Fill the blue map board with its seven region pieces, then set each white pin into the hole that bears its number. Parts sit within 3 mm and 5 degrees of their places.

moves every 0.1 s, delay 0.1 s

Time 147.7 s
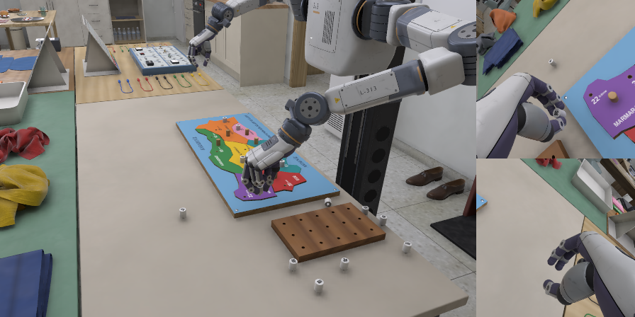C527 R463597656500600500406500465023t515528624i524566625m506566625r490540566l479540559e552527709 L515620451500600501599500515008t516464624i523440625m506442624r490460559l479460554e612538435

L494501566501500500500
L494501566r500499499l500499499
L493500566e452510502
L493500565501500500500
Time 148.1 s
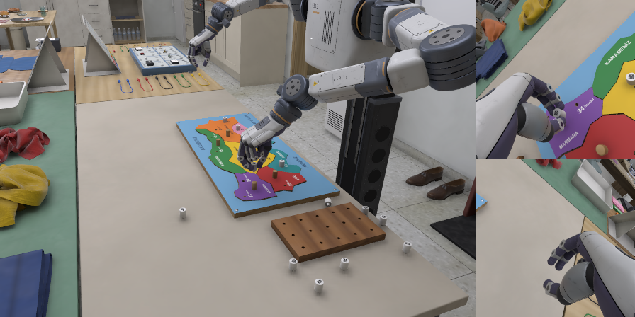C527 R463597656500600500406500465023t515528624i524566625m506566625r490540566l479540559e552527709 L513620480500600501599500515008t515464623i523440625m506442624r490459557l478460552e598542434

L493500565r500499499l500499499
L493500566e437519519
L494500564e436519526
L494502560501500500500e443521530
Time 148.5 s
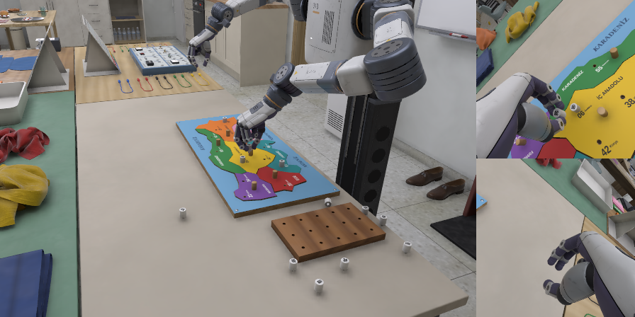C527 R463597656500600500406500465023t515528624i524566625m506566625r490540566l479540559e552527709 L510620508500600502599500515008t515464623i523440625m506442624r490458556l478458551e573549440

L495506553e451520532
L497514532
L499520513
L500515502
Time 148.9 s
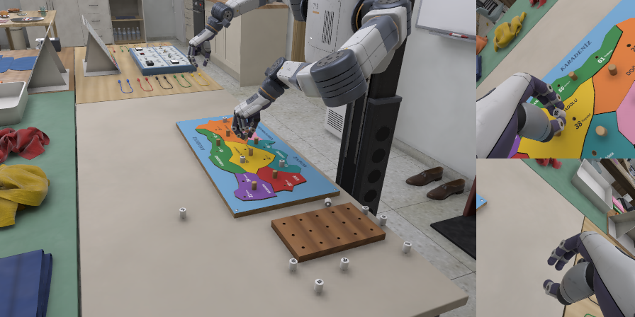C527 R463597656500600500406500465023t515528624i524566625m506566625r490540566l479540559e552527709 L508623530500600503599499516008t515464623i523440625m506442624r490458556l478458551e553557453

hold
hold
hold
L501502500500500501500
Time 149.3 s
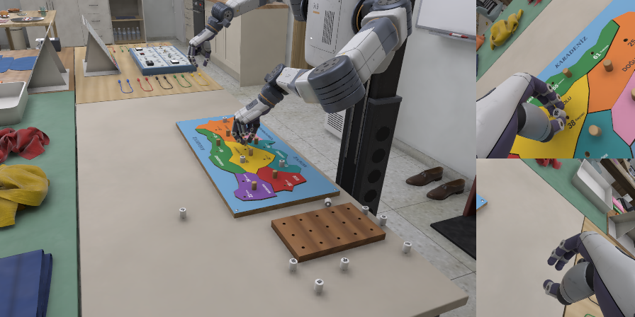C527 R463597655500600500406500465023t515528624i524566625m506566625r490540566l479540559e552527709 L508627530500600503599499515008t515464623i523440625m506442624r490458556l478458551e553559453

L502505500500500503500
L502507500
L501507500
L500507500
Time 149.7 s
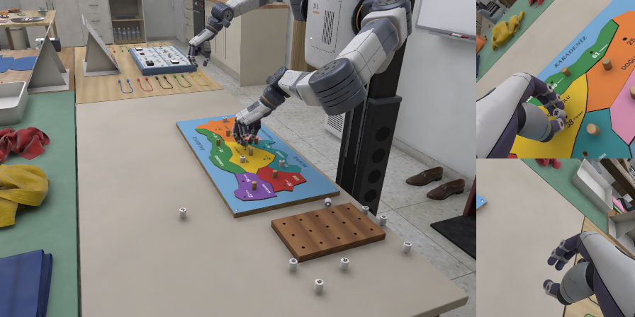C527 R463597656500600500406500465023t515528624i524566625m506566625r490540566l479540559e552527709 L509628530497600503599502515008t515464623i523440625m506442624r490458556l478458551e554561453

L499507500
L500505500
hold
hold
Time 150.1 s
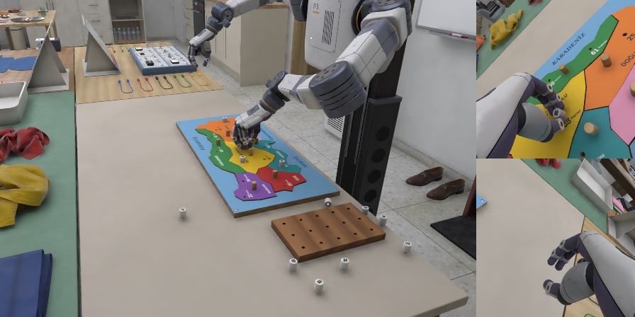C527 R463597656500600500406500465023t515528624i524566625m506566625r490540566l479540559e552527709 L509631530497600503599502515008t515464623i523440625m506442624r490458556l478458551e555563454

hold
hold
Lt500493498i500504499m500504499
L500499500t500498500i500501500m500501500
L500498500t500501500i500499500m500499500
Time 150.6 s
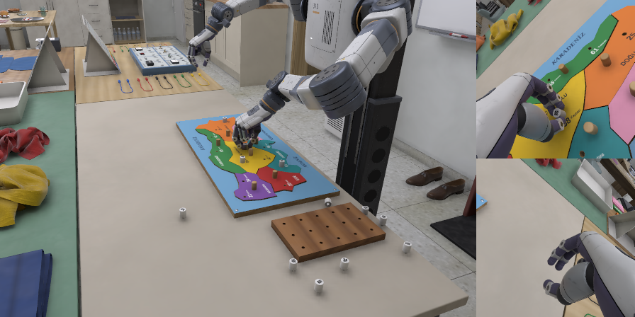C527 R463597656500600500406500465023t515528624i524566625m506566625r490540566l479540559e552527709 L509631530497600503599502515008t515464624i524440625m506442625r490458556l478458551e555563454

L500497500t500503500i500497500m500497500
L500494500t500504500i500496500m500496500
L500491500e497493499
L499493500t500503500m500496500r500501502l500501502
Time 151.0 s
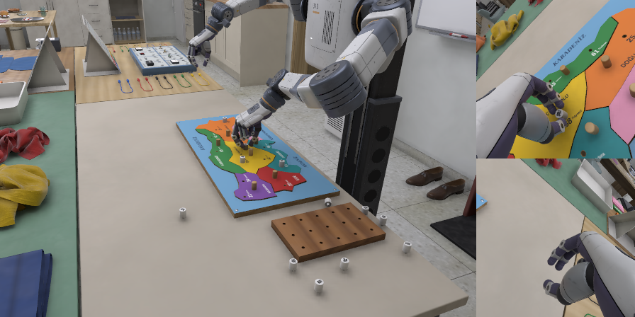C527 R463597656500600500406500465023t515528624i524566625m506566625r490540566l479540559e552527709 L509630530498600503599502515014t515467624i524438625m506439625r490458556l478458551e555562454

Lt500503500i500499500r500501504
Li500499500m500497500l501502506
L500500500r500501506l501501503
L500498500l501503504
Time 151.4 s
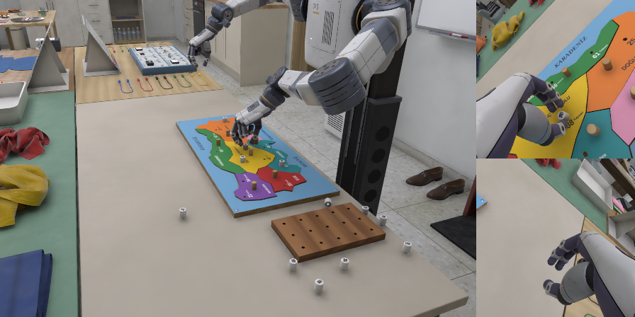C527 R463597656500600500406500465023t515528624i524566625m506566625r490540566l479540559e552527709 L509628530497600503599502515021t515471624i524435625m506435625r490459560l478460555e554561453

L501488496r500501505l501501503
L501479489r500500502
L503483470500499500500r500500502
L506493451500498500500l500500501e544478471
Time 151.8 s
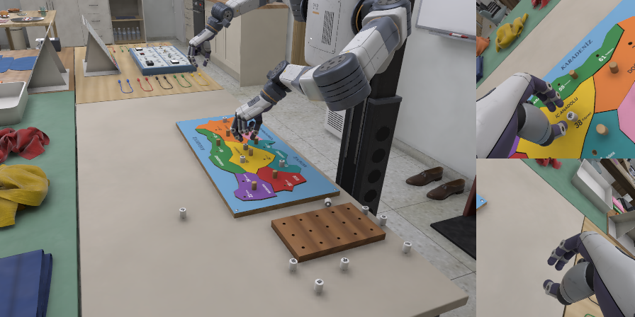C527 R463597656500600500406500465023t515528624i524566625m506566625r490540566l479540559e552527709 L509622527497600503599502515022t515471624i524435625m506434625r491460565l479461558e556558451

L509499440500497500500l500500501e555477470
L511500440e559479475
L514500441500498499500e562481480
L516499442500497499500e561483487
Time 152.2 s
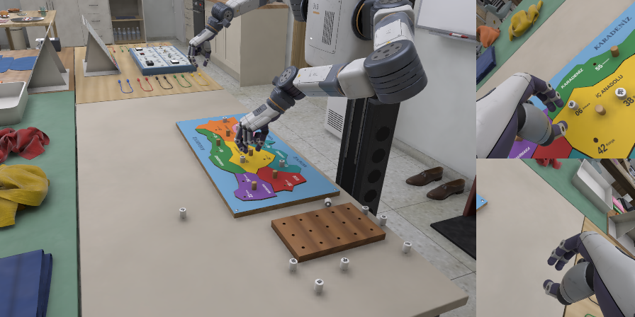C527 R463597655500600500406500465023t515528624i524566625m506566625r490540566l479540559e552527709 L513622502498600503598502519022t515471624i524435625m506434625r491460566l479461559e577549439

L520500444499497500500e562486492
L523501445499497500500e561487497
L528501446500497500500e560487503
L532500448500497499500
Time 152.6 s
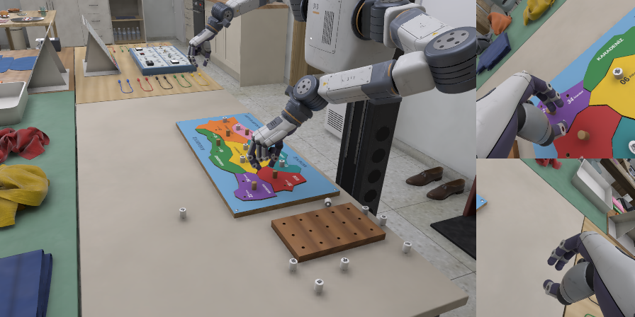C527 R463597656500600500406500465023t515528624i524566625m506566625r490540566l479540559e552527709 L521622477498600502597502523022t515471624i524435625m506434625r491460566l479461559e604542434

L536500453499497499500
L540500456499497500500
L545500460500497500500
L549500464500497499500
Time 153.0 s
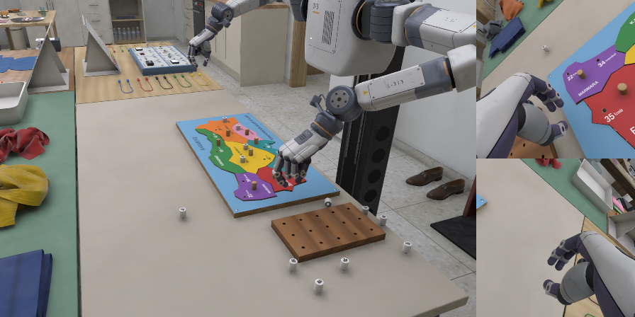C527 R463597656500600500406500465023t515528624i524566625m506566625r490540566l479540559e552527709 L537622457498600501596501527022t515471624i524435625m506434625r491460566l479461559e630538439

L551500470500497499500
L553500475499497499500
L555500479499497500500e540481532
L557501483500497500500
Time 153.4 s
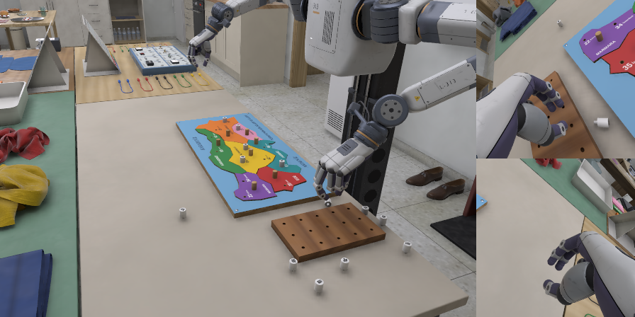C527 R463597656500600500406500465023t515528624i524566625m506566625r490540566l479540559e552527709 L560622444499600500595500531022t515471624i524435625m506434625r491460566l479461559e651531450

L558501487500497499500
L555502490500498499500
L539506493
L523511496500499500500
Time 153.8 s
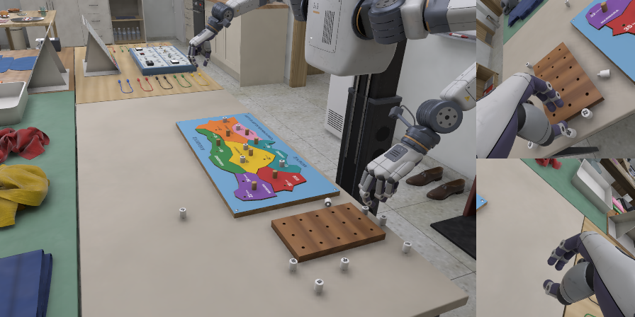C527 R463597656500600500406500465023t515528624i524566625m506566625r490540566l479540559e552527709 L584622438500600500594500535022t515471624i524435625m506434625r491460566l479461559e662518462

L510509499
hold
hold
hold
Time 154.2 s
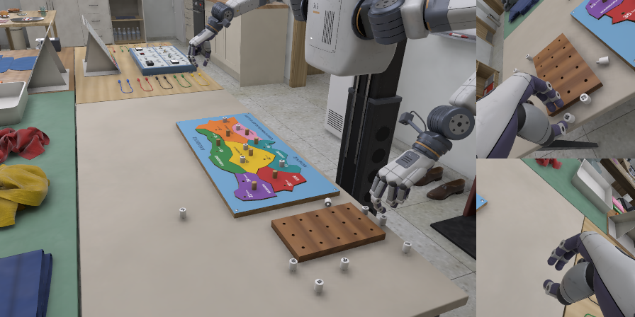C527 R463597656500600500406500465023t515528624i524566625m506566625r490540566l479540559e552527709 L588625437499600500593501536022t515471624i524435625m506434625r491460566l479461559e663516463

L498510500500500499500
L498519500t500496500i500503500m500504500
L499521499
L501518499i500503500m500504500
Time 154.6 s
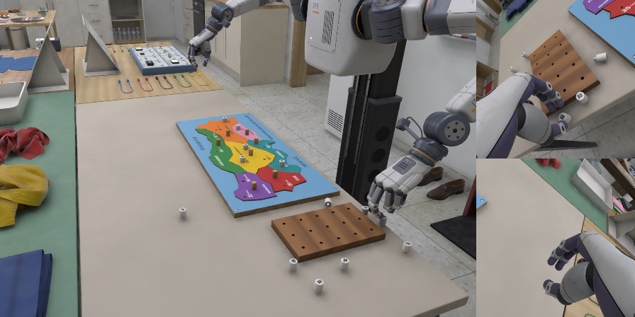C527 R463597656500600500406500465023t515528624i524566625m506566625r490540566l479540559e552527709 L587630437500600500593500536019t515470624i524436625m506436625r491460566l479461559e663521462

L500511501t500497500i500504500m500504500
Lt500497500m500504500
Li500504500
Li499500499m500501499
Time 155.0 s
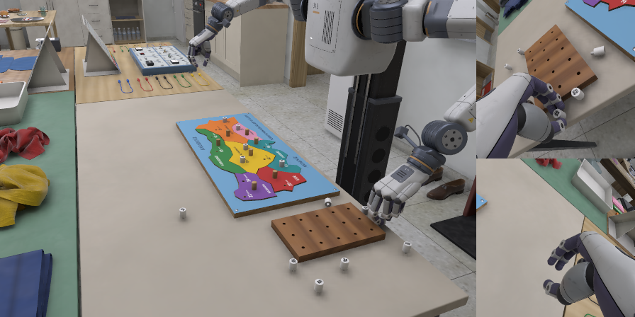C527 R463597656500600500406500465023t515528624i524566625m506566625r490540566l479540559e552527709 L587634437500600500593500536011t515467624i524440625m506440625r491460566l479461559e664527462

Lt501493498i499502499m500503498r499500498l500499498
Lt501488496i499503499m500504498r500500497l501500497
Li499504499
Li499505499m500505499r500500497l501500497
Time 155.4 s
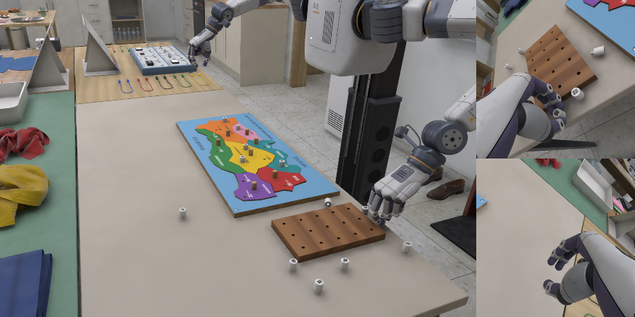C527 R463597656500600500406500465023t515528624i524566625m506566625r490540566l479540559e552527709 L587634437500600500593500536009t515464624i523440625m506441625r490460564l479461557e664527462

L500492500i499506498m499506498r500500497
L500479499l500500498
L494471502r500500497l500500498
L481469509500501500500
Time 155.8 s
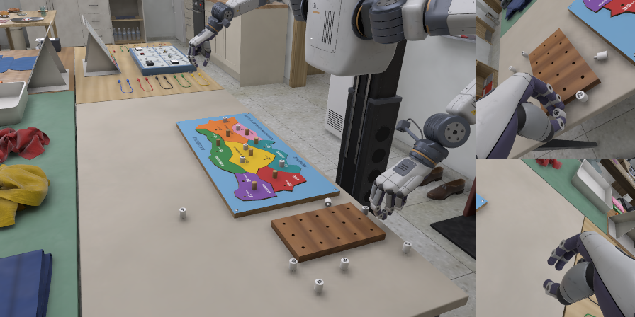C527 R463597656500600500406500465023t515528624i524566625m506566625r490540566l479540559e552527709 L587628437500600500593500536008t515464623i523441625m506442625r491460561l479461555e664522462

L466476515500502500500r500499497l500499498
L453489520501503501500
L446498524
L445501526500502501500t500491497r499499498l500499499
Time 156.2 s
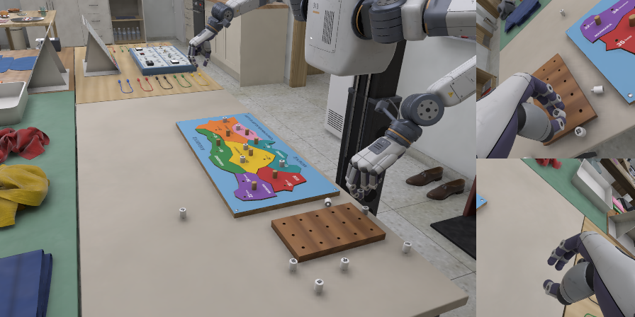C527 R463597656500600500406500465023t515528624i524566625m506566625r490540566l479540559e552527709 L571620445500600501594500533008t515464623i523441625m505442625r491459558l479460552e662523461

L446500529500503501500
L446499531501503501500
L448499532501503501500
L449500534500503501500r500498499l500499499
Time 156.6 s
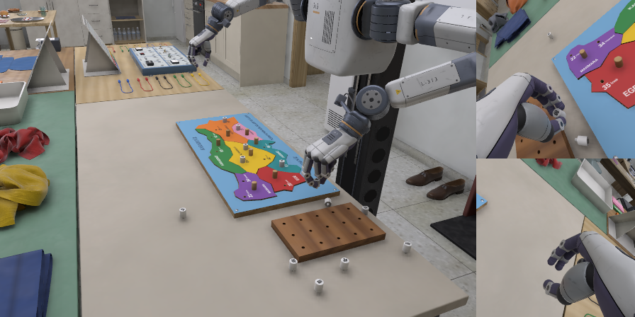C527 R463597656500600500406500465023t515528624i524566625m506566625r490540566l479540559e552527709 L548620458498600502596501529008t515464623i523441625m505442625r490459556l478459551e648536448

L450500537500503501500
L452500538501502501500
L454500539501502501500e426503485
L455500541501503501500e425503492
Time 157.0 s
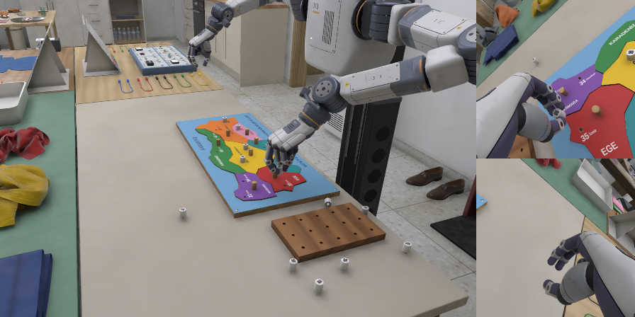C527 R463597656500600500406500465023t515528624i524566625m506566625r490540566l479540559e552527709 L527620474497600503597502526008t515464623i523441625m505442625r490457556l478458551e619538436

L456499543500503501500e427503498
L458499544500503501500e428504506
L459500547501503501500e430507513
L461500547501503501500e435507518
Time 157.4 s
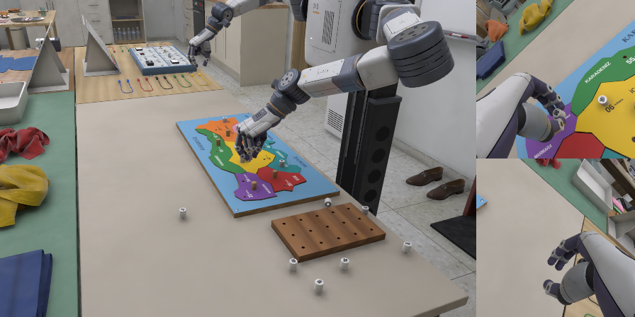C527 R463597656500600500406500465023t515528624i524566625m506566625r490540566l479540559e552527709 L508620493496600503598503521008t515464623i523441625m505442625r490457556l478458551e586540436

L464500549501503501500e439508523
L465499550500502502500t499491497e443508526
L468501548500502501500e448510530
L472504543501502501500e457510530
